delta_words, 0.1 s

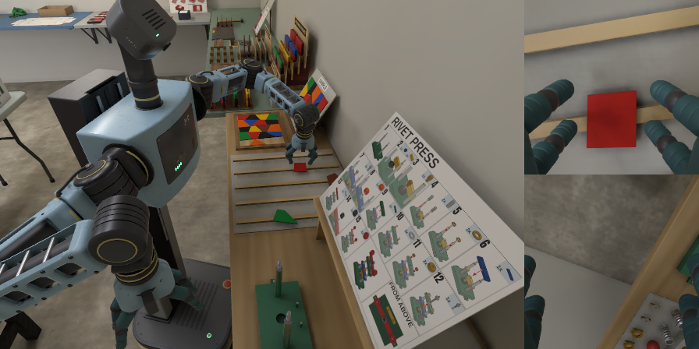R -182 518 254, -1 100 0, 87 0 50, 112, tips 19 -66 131, 19 66 131, -19 66 131, -19 -66 131. L 151 705 969, 1 97 23, 100 0 -6, 57, tips 19 37 131, 19 -36 131, -19 -37 131, -19 36 131. Base. Camera 747, 0 63 78, 100 0 0

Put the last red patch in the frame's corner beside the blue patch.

R right 0r500500500 L left 1 down 2 close 4t500498500i500503500m500503500r500497499
